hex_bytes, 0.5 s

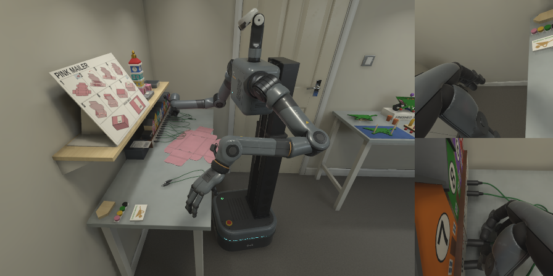R -319 719 1576, -51 86 -5, 40 29 87, 0, tips 15 37 107, 25 56 109, 6 44 68, -13 41 61. L -16 568 514, 0 100 0, 80 0 59, 96, tips 17 13 122, 29 -106 123, 6 -107 125, -18 -107 121. Base. Camera 743, 0 51 86, 100 0 0

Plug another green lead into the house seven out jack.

8427AA836800800800FFF8098307E68017CD7DD8008037F07FE80C7E97F57FE8068008008000008008008008008008008008008008008008008008007FD
